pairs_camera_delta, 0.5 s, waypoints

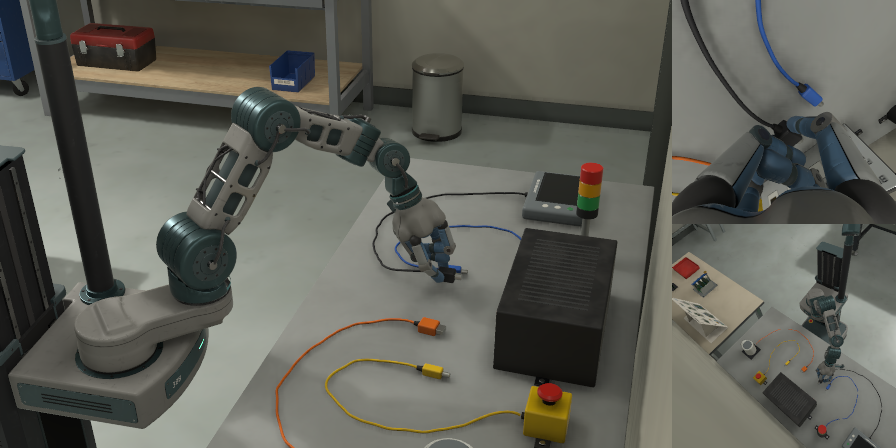R 211 91 1846, 42 84 34, 84 -23 -49, 0, tips 0 22 128, 19 0 159, 0 -18 95, -19 0 159. Base. Camera 1902, -4 -86 -50

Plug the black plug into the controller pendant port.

position x=+84 y=-18 z=-15 rotation rx=+0.0 ry=+0.1 rz=+0.0 thumb thumb_x=+0 thumb_y=+6 thumb_z=-7 index index_x=-15 index_y=+0 index_z=-7 middle middle_x=+0 middle_y=-5 middle_z=-1 ring ring_x=+15 ring_y=+0 ring_z=-7 | base forward=+0 left=+0 turn_left=+0.0
